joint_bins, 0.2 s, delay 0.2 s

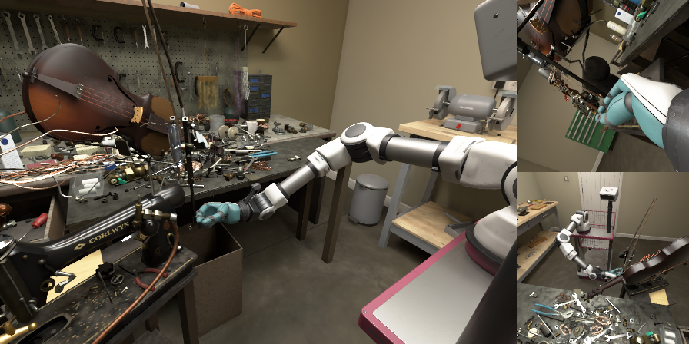R joints 10 93 54 82 -117 -48 122, 777 365 157, -64 74 19, 75 66 -5, 0, tips 15 36 124, 17 53 124, 6 44 76, -10 40 66. Camera 238 548 556, 76 -51 -41, -54 -84 3

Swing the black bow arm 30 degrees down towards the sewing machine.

130 127 127 131 128 128 126 54 128 119 128 128 138 125 128 128 127 128 128 128
